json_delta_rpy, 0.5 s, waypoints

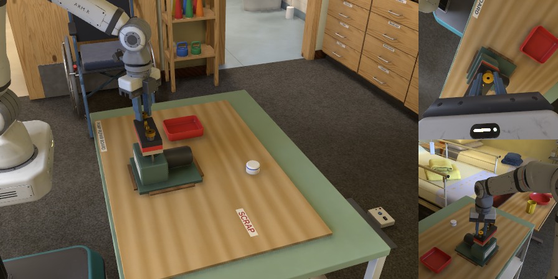R 462 -142 184, 0 0 -100, 80 60 0, 23. Base. Camera 367 -1162 746, 23 81 -54, 96 -27 0

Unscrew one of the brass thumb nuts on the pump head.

{"arm": {"position": {"x": -0.6, "y": -0.3, "z": 0.1}, "rotation": {"roll": 0.0, "pitch": 0.0, "yaw": 57.1}, "grip": 0.00}}
